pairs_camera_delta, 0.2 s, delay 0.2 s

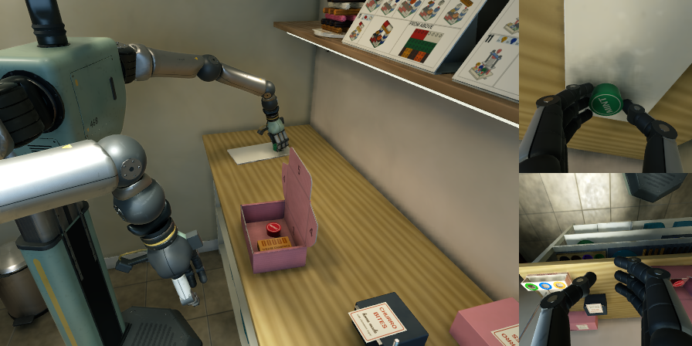R -132 229 648, 24 80 55, -27 -49 83, 26, tips 0 -23 145, 23 21 147, 0 21 147, -23 21 146. L 91 -138 1622, 20 78 60, -53 -43 73, 45, tips 0 33 145, 23 -26 147, 0 -30 147, -23 -27 147. Base. Camera 730, 0 -86 -50

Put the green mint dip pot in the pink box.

R: position x=+1 y=+0 z=+0 rotation rx=+0.1 ry=-0.1 rz=+0.1 grip=+1 thumb thumb_x=+0 thumb_y=+0 thumb_z=+0 index index_x=+0 index_y=-1 index_z=+0 middle middle_x=+0 middle_y=-1 middle_z=+0 ring ring_x=+0 ring_y=+0 ring_z=+0 | L: position x=+1 y=+0 z=+0 rotation rx=+0.0 ry=+0.0 rz=+0.1 grip=-15 thumb thumb_x=+0 thumb_y=-8 thumb_z=-2 index index_x=+0 index_y=+4 index_z=-1 middle middle_x=+0 middle_y=+7 middle_z=-2 ring ring_x=+0 ring_y=+4 ring_z=-1 | base forward=+0 left=+0 turn_left=+0.0
